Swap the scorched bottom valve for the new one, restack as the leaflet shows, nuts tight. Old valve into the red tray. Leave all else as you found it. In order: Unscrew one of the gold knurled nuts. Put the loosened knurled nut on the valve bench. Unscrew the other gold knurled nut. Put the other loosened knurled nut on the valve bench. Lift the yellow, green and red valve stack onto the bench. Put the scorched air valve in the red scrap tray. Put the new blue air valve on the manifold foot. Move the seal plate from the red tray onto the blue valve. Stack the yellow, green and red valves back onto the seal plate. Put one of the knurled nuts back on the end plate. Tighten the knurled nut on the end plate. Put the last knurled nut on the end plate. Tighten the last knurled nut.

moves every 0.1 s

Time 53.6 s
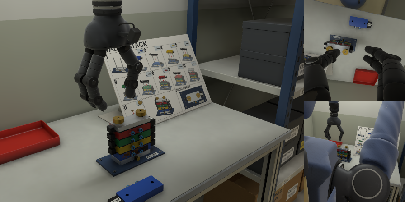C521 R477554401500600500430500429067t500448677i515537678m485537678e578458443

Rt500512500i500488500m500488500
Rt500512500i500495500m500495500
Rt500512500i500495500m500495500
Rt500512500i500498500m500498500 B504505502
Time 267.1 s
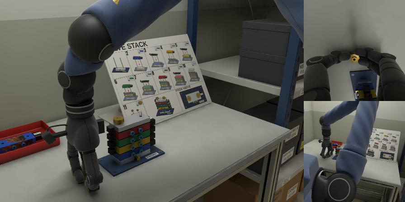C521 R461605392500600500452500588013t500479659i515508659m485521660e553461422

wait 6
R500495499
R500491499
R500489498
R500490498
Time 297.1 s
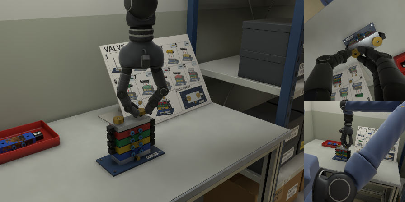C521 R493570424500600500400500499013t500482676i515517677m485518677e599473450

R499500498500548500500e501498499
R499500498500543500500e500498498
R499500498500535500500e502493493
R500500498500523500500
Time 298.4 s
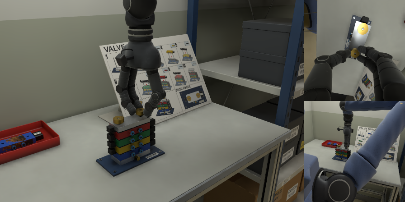C521 R493570424500600500420500560019t500478677i515519678m485520678e600469447

R501495499501476500500t500496500i500506500m500506500
R501496499501465500500t500496500m500504500
R500497500500457500500e502494495
R500498500500453500500
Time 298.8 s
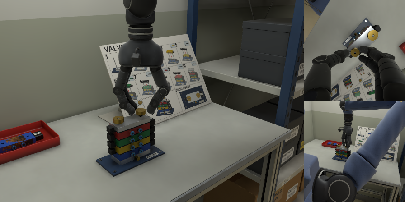C521 R493569424500600500400500510028t500474676i515524678m485524678e601467445

R500498500501452500500i500501500e502494494
R500499499501452500500
R500498499500452500500e501494494
R500499500500452500500
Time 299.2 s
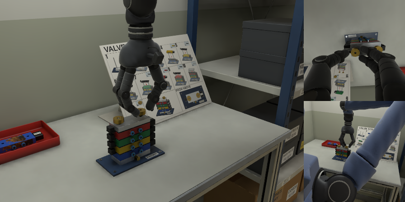C521 R493569425500600500419500441029t500474676i515524678m485524678e601463442

R499499500501452500500e500493493
R499499500501452500500
R499498498500451500500e500492492
R499499499500451500500
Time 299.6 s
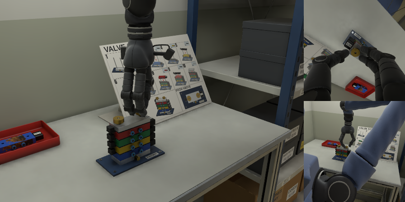C521 R493569425500600500478500402029t500474676i515525678m485524678e601460438

R499499499501452500500e500492491
R499499499501452500500
R499498498500451500500e500492491
R499498498500452500500
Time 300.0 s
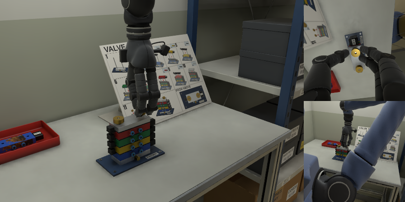C521 R492569425500600500548499412029t500474676i515525678m485524678e601456434

R499498497500452500500e500492491
R499499497501452501500
R499499498501452501500e501492490
R500499498500452500500
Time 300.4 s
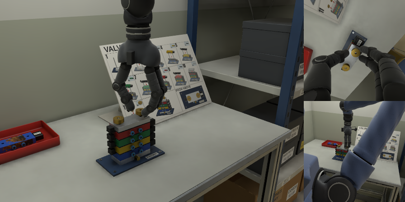C521 R492569425500600500594500466029t500474676i515525678m485524678e601452429

R500498497500452500500e499492489
R500498497500451500500
R501499498501452500500
R501499498501452500500e500492488
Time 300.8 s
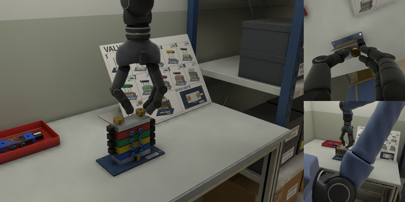C521 R492569424500600500593500536029t500474676i515525678m485524678e600449424

R501499497500452500500
R501498497500451500500e500491487
R501498498500452500500
R501498498500452500500e500492487
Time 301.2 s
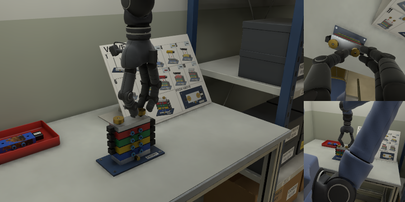C521 R492569424501600500546500589029t500474676i515525678m485524678e600444417

R501499499500452500500
R501498499500452501500
R501498498500452501500e501497497
R502500499500460500500e500503506
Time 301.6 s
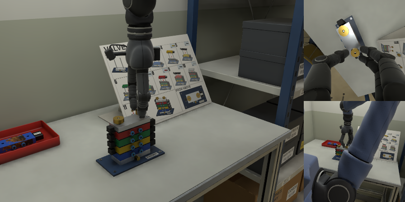C521 R492569424500600500477500597029t500474676i515525678m485524678e600441413

R501502499500471500500e500509514
R500502499500484500500e500509514
R500500499501494500500
R500498498
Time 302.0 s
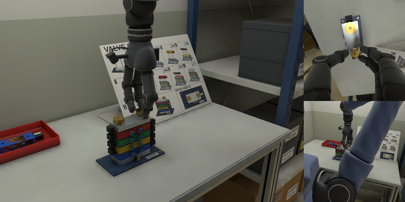C521 R493570424500600500457500590029t500474676i515525678m485524678e601444416

hold
hold
hold
R500499498t500504500i500496500m500496500e500506508
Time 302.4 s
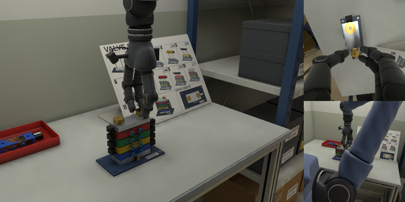C521 R493570424500600500457500590028t500474676i515525678m485524678e601443416

Re501508513
Rt500504500i500496500e501509514
Rt500504500i500496500m500496500e500508513
R500499498500502500500t500499500i500496500m500496500e500509513
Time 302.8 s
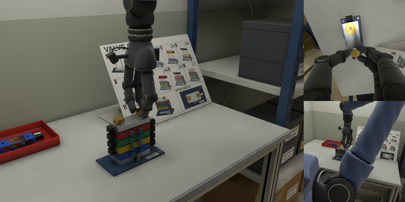C521 R493570424500600500458500591020t500478677i515520678m485521678e601447421

R500498498500504500500t500499500i500499500m500501500e500510515
R500499498500512500500t500506498i500496499m500496499e500517524
R499499498500522500500t500513496i500492497m500491497e498527535
R499499498500534500500t500518493i500487495m500486495e497534540
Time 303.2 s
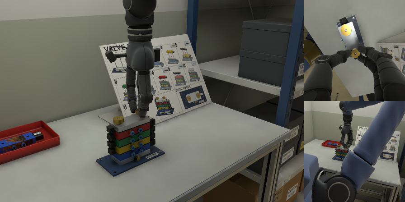C521 R492570423500600500481500598016t500481676i515518678m485520678e602454431

R499499499499543500500t500515494
R499499499499547500500t500515494i500488495m500487495
R499499499500549499500i500489496m500488496
R499499499500549499500e495507508
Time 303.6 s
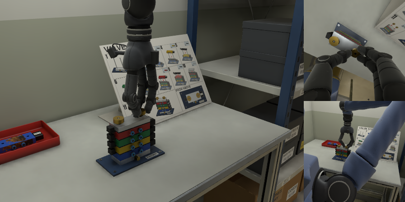C521 R492570424500600500549500587014t500481675i515517677m485519677e601462440

R499499499500549500500
R500499499500549500500
R500499499500549500500e497509508
R500499499500547500500e499501500
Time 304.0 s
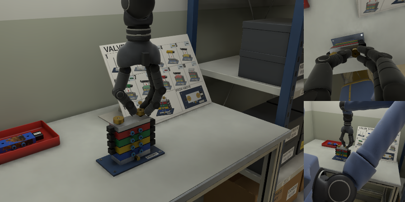C521 R492570424500600500595500533014t500481675i515517677m485519677e600465443

R500499499500546500500
R500499499500546500500e498505505
R500499500500548500500
R500499499500549500500e498508507
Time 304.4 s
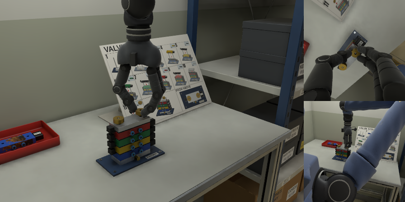C521 R492570425500600500593500463014t500481675i515517677m485518677e600466444

R501499499500549500500
R501499499500549500500e499509508
R501499499499549500500
R501499499499549500500e499508507
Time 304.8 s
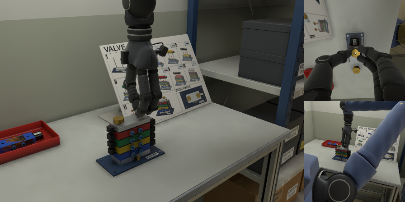C521 R492570425500600500545500411014t500481675i515517677m485518677e600470447

R501499499500549500500
R501499498500549500500
R501499498499549500500e499509507
R501499498499548500500
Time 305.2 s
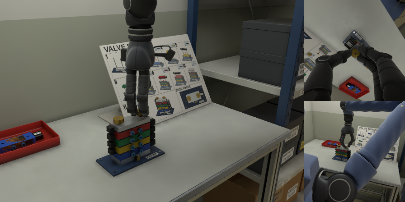C521 R493570425500600500474500403014t500481675i515517677m485518678e599473450

R500499498500546500500e499505504
R500499498500545500500e502493495
R500499497500545500500e502493494
R500499498500545500500
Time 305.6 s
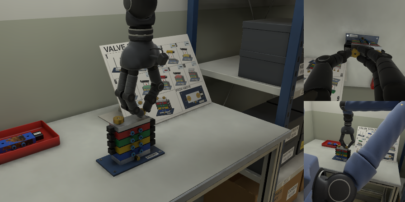C521 R493570424500600501419500441014t500481676i515517677m485518677e600471449

R500499498499547500500e500508506
R500499498499548500500
R500499498500547500500e500507507
R500499498500545500500e502497498
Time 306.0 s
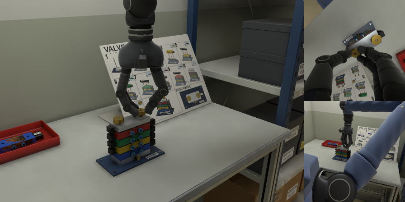C521 R493570424500600500400500507014t500481676i515517677m485518677e599474451

R499499498500544500500e504492494
R499499498500544501500e502497497
R500499498500538501500e503494495
R500499498500531500500e503492493
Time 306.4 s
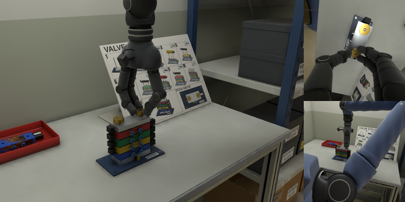C521 R493570424500600500421500562014t500481676i515517677m485518677e600470448

R500499498500519500500
R500499499
hold
hold
Rt500509497i500494498m500493498
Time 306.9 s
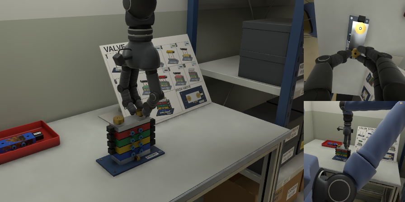C521 R493570424500600500429500570014t500481676i515517677m485518677e600469447

R500499499500499500500t500501500i500499500m500499500
R500498499500497500500t500499500i500501500m500501500
R500498499501492500500t500498500i500503500m500503500
R501497499501482500500t500497500i500504500m500504500e502497498
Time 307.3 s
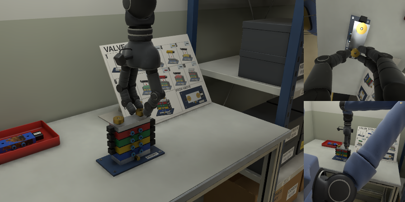C521 R493570424500600500423500563019t500478676i515520678m485520678e600469446

R501497499500472500500t500497500
R500497499500461500500t500497499m500503499e503495496
R500498500500454500500t500499499
R500498499501452500500t500499500i500502500m500501500e503494494
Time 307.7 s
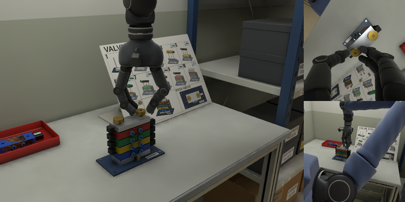C521 R493569424500600500400500509025t500476675i515522678m485524677e601466444

R500499500501451500500t500499501m500501501e503493493
R500498500500451500500i500502500
R500498500500451500500t500499500e502494494
R499499499500451500500t500499500i500501500
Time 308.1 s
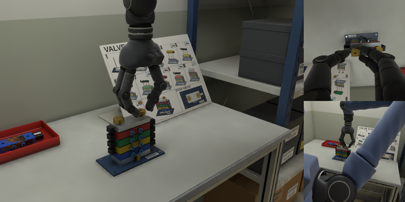C521 R493569425500600500420500440028t500474676i515524678m485525678e601463441

R499499499501451500500e501492493
R499499499501451500500
R499498499501451500500e501492492
R499499499500451500500
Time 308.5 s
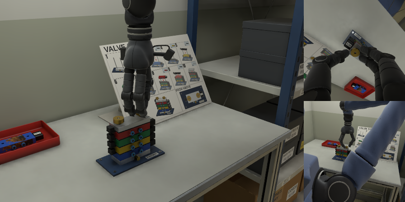C521 R492570425500600500480500402028t500474676i515525678m485525678e601459437

R499498499500451500500e501493491
R499499499500451500500
R499498498501451500500e500492491
R499499498501451500500e500491490
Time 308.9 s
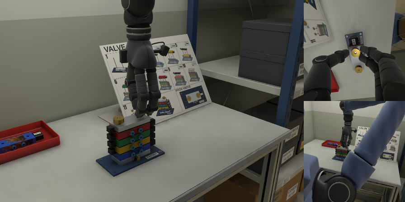C521 R492569425500600500551500414028t500474676i515525678m485525678e601456433

R499498497500451500500
R499499497500452500500e500492491
R500499498500452501500
R500498498500451500500e501491489
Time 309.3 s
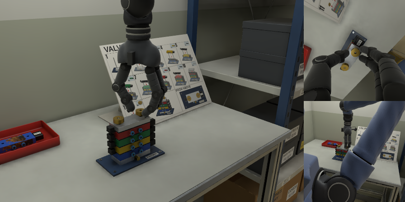C521 R492570424500600500595500470028t500474676i515525678m485525678e601452428

R500498498501451500500
R500499497501451500500e499491488
R500499497500451500500
R501498497500451500500e501492488
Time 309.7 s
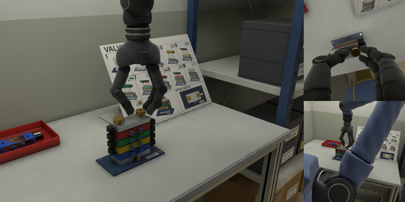C521 R492570424501600500591500542028t500474676i515525678m485525678e600447422

R501498498500451500500
R501498498500452500500e500492487
R501499498500451501500
R501499498500451501500e500492487
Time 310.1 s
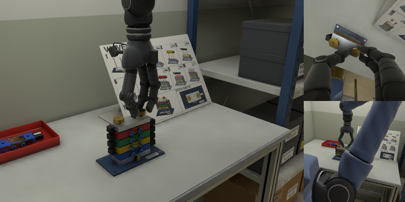C521 R492570423500600500540500592028t500474676i515525678m485525678e600444416

R501498499501451500500e499493489
R501498498501451500500e499498496
R502500498500454500500e501502504
R502501499500464500500e501506511
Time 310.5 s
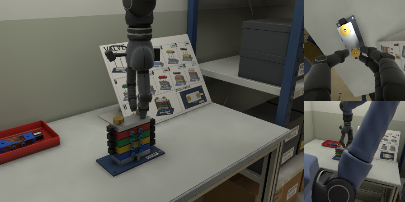C521 R493570423500600500472500596028t500474676i515525678m485525678e600442413

R501501499500476500500e501509516
R500501499500488500500
hold
hold
